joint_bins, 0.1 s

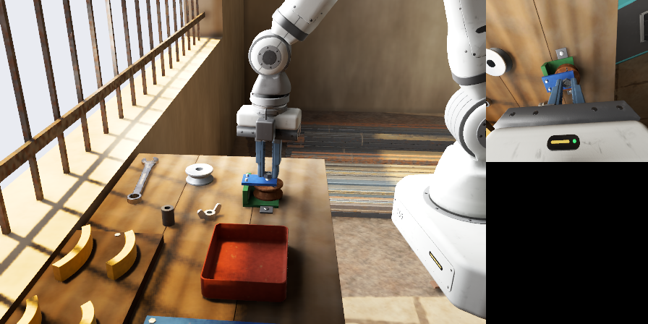R joints 11 12 131 0 37 97, 429 -75 60, 1 0 -100, -95 32 -1, 16. Torso joints 341. Camera 551 766 456, -8 -91 -41, -100 9 -1

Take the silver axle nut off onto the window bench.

128 128 128 127 128 84 24 128
